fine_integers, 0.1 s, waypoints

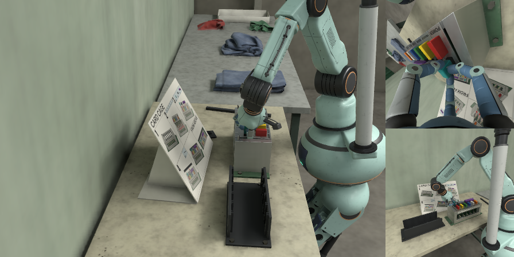R 294 208 1013, 2 -62 -79, 84 43 -32, 15, tips 0 -20 146, 3 2 139, -19 12 146. Base. Camera 378 1618 1668, 7 -90 -42, -100 -8 1
29383,20754,101263,12880,23609,-8020,1516,0,-2025,14579,334,190,13902,-1910,1216,14621,0,0,0

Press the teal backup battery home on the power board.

29459,20719,100232,12890,23612,-7990,44,0,-1,13537,-664,-361,13146,686,-490,12952,21,-46,0
